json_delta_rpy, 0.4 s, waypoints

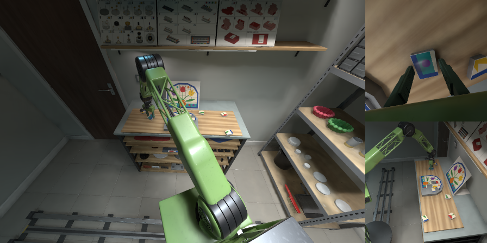R 983 154 909, 0 0 -100, 71 71 0, 58. Base. Camera 17 167 1740, 67 -24 -70, -34 -94 0

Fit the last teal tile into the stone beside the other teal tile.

{"arm": {"position": {"x": 0.4, "y": -0.1, "z": -3.2}, "rotation": {"roll": 0.0, "pitch": -0.1, "yaw": 0.0}, "grip": 0.37}, "base": {"forward": 0.1, "left": 0.1, "turn_left": 0.0}}
